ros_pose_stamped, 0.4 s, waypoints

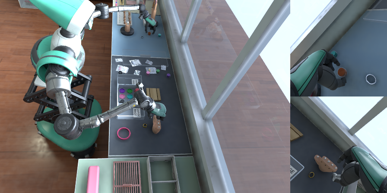R 582 -337 926, 0 1 -100, 97 26 0, 20, tips 15 22 124, 15 71 125, 6 43 74, -10 40 66, -22 39 60. L 587 613 788, 1 0 -100, -99 17 -1, 25, tips 16 -19 125, 15 -74 126, 6 -43 74, -10 -40 66, -21 -39 59. Base. Camera 401 -926 1827, 11 62 -78, 99 0 14
right_pose: {position: {x: 0.5820, y: -0.3372, z: 0.9260}, orientation: {x: -0.609, y: -0.793, z: -0.002, w: 0.003}}
right_gripper: {position: 0.0200}
right_thumb: {thumb_x: 0.0147, thumb_y: 0.0222, thumb_z: 0.1241}
right_index: {index_x: 0.0152, index_y: 0.0714, index_z: 0.1252}
right_middle: {middle_x: 0.0064, middle_y: 0.0429, middle_z: 0.0738}
right_ring: {ring_x: -0.0102, ring_y: 0.0405, ring_z: 0.0659}
right_little: {little_x: -0.0217, little_y: 0.0389, little_z: 0.0597}
left_pose: {position: {x: 0.5868, y: 0.6133, z: 0.7882}, orientation: {x: -0.644, y: 0.765, z: -0.002, w: 0.002}}
left_gripper: {position: 0.0247}
left_thumb: {thumb_x: 0.0156, thumb_y: -0.0190, thumb_z: 0.1245}
left_index: {index_x: 0.0154, index_y: -0.0744, index_z: 0.1260}
left_middle: {middle_x: 0.0064, middle_y: -0.0430, middle_z: 0.0736}
left_ring: {ring_x: -0.0100, ring_y: -0.0399, ring_z: 0.0659}
left_little: {little_x: -0.0211, little_y: -0.0395, little_z: 0.0593}
base: {forward: 0.0000, left: 0.0000, turn_left: 0.000}

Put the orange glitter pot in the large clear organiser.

right_pose: {position: {x: 0.5820, y: -0.3372, z: 0.9259}, orientation: {x: -0.609, y: -0.793, z: -0.002, w: 0.003}}
right_gripper: {position: 0.0202}
right_thumb: {thumb_x: 0.0148, thumb_y: 0.0222, thumb_z: 0.1241}
right_index: {index_x: 0.0150, index_y: 0.0707, index_z: 0.1252}
right_middle: {middle_x: 0.0063, middle_y: 0.0435, middle_z: 0.0732}
right_ring: {ring_x: -0.0103, ring_y: 0.0407, ring_z: 0.0652}
right_little: {little_x: -0.0212, little_y: 0.0393, little_z: 0.0594}
left_pose: {position: {x: 0.5867, y: 0.6134, z: 0.7875}, orientation: {x: -0.644, y: 0.765, z: -0.002, w: 0.002}}
left_gripper: {position: 0.0108}
left_thumb: {thumb_x: 0.0147, thumb_y: -0.0273, thumb_z: 0.1245}
left_index: {index_x: 0.0153, index_y: -0.0615, index_z: 0.1255}
left_middle: {middle_x: 0.0064, middle_y: -0.0432, middle_z: 0.0734}
left_ring: {ring_x: -0.0100, ring_y: -0.0399, ring_z: 0.0660}
left_little: {little_x: -0.0208, little_y: -0.0395, little_z: 0.0592}
